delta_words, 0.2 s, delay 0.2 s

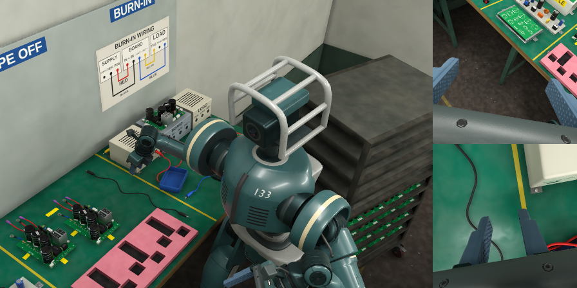R -239 1234 1369, -28 94 19, 53 -1 85, 34. L 96 931 590, -80 59 -9, -10 1 100, 110. Base. Camera 2116, 4 62 78, 100 -6 0

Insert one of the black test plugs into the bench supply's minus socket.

R left 109 down 2 near 8 ccw 2 tipleft 1 open 4 L right 0 B500500500
